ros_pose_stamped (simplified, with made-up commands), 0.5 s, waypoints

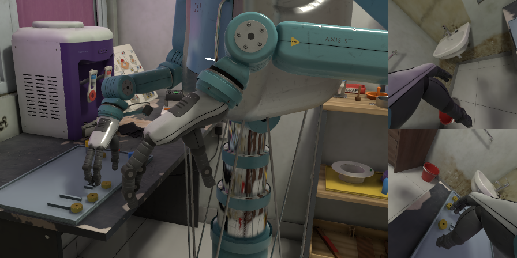R 350 -104 759, 0 0 -100, 72 69 0, 75, tips 15 2 124, 24 92 126, 6 92 125. L 350 340 921, 0 0 -100, -100 0 0, 96, tips 15 12 123, 21 -106 124, 4 -106 125. Base. Camera 533 788 1163, -41 -86 -31, -90 43 2
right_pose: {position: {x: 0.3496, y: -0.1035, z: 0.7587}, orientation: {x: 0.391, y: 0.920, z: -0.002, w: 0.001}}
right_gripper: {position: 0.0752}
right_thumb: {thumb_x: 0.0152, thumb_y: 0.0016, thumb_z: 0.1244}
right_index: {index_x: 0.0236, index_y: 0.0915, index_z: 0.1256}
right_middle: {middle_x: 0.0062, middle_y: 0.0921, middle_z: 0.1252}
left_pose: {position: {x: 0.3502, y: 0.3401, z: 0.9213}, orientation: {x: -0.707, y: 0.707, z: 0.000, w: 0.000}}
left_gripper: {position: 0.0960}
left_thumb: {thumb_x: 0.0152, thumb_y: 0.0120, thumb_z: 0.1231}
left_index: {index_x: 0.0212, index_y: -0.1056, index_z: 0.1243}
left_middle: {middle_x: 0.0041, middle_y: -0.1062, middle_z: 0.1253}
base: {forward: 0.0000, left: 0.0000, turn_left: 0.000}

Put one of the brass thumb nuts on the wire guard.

right_pose: {position: {x: 0.3498, y: -0.1040, z: 0.7504}, orientation: {x: 0.391, y: 0.920, z: -0.002, w: 0.001}}
right_gripper: {position: 0.0365}
right_thumb: {thumb_x: 0.0151, thumb_y: 0.0217, thumb_z: 0.1245}
right_index: {index_x: 0.0235, index_y: 0.0734, index_z: 0.1257}
right_middle: {middle_x: 0.0061, middle_y: 0.0725, middle_z: 0.1253}
left_pose: {position: {x: 0.3503, y: 0.3400, z: 0.9213}, orientation: {x: -0.707, y: 0.707, z: 0.000, w: 0.000}}
base: {forward: -0.0001, left: 0.0001, turn_left: 0.000}
